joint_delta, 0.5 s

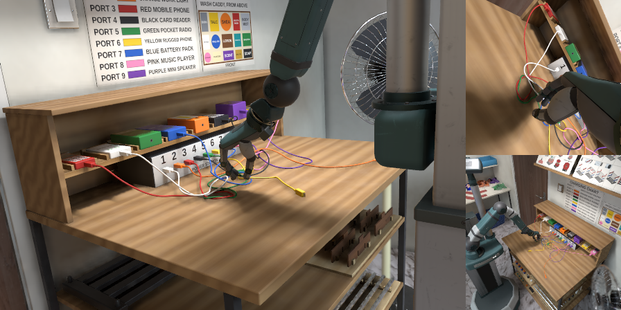R joints -87 47 108 -16 -19, 83 586 830, 20 10 -97, -22 97 5, 15, tips 15 31 124, 24 61 125, 7 62 125. Torso joints 645. Base. Camera -647 7 1117, 75 61 -25, 61 -79 -8

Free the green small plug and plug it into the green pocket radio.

R482516527397285499t500501500i500500501m500500501 B500500500
